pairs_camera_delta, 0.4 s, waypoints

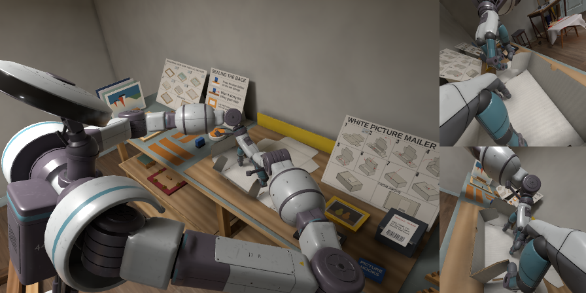R 169 127 1293, 6 69 72, -16 -71 69, 20, tips 25 30 133, 25 87 135, 8 54 93. L 141 104 1432, 10 82 57, -65 -38 66, 72, tips 21 6 153, 21 -119 155, 9 -54 83. Base. Camera 938, -9 -82 -57

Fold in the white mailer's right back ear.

R: position x=+16 y=-16 z=-25 rotation rx=+2.3 ry=+4.6 rz=+3.5 thumb thumb_x=+0 thumb_y=+0 thumb_z=+0 index index_x=+0 index_y=+0 index_z=+0 middle middle_x=+0 middle_y=+0 middle_z=+1 | L: position x=+1 y=+21 z=+18 rotation rx=-2.4 ry=+1.0 rz=-1.0 grip=-15 thumb thumb_x=+1 thumb_y=-11 thumb_z=+1 index index_x=+1 index_y=+8 index_z=+1 middle middle_x=+0 middle_y=-1 middle_z=-1 | base forward=+0 left=+0 turn_left=+0.0
